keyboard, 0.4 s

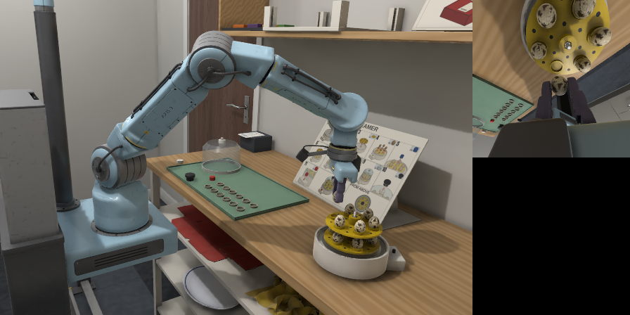R 260 346 859, 0 100 1, -4 1 -100, 24. Base. Camera 514, 1 30 96, 100 -4 0

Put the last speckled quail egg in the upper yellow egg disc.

> f12 x2
